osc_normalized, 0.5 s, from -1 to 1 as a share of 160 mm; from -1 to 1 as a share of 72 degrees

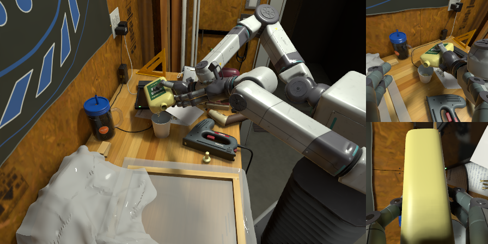R 439 -663 145, 46 -79 -41, -36 25 -90, 47, tips 0 -34 145, 12 30 147, -12 30 147. L 453 -438 291, 17 -85 -50, -98 -19 0, 118, tips 0 68 146, 12 -67 147, -12 -67 147. Camera 899 65 754, -47 -58 -66, -79 61 2

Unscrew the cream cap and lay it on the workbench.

[0.000, 0.000, 0.000, 0.000, 0.000, 0.000, 0.50, 0.000, 0.000, 0.000, 0.000, 0.000, 0.000, 0.000, 0.000, 0.000, 0.000, 0.000, 0.000, 0.000, 0.000, 0.000, -0.88, 0.000, 0.000, 0.000, 0.000, 0.000, 0.000, 0.000, 0.000, 0.000]
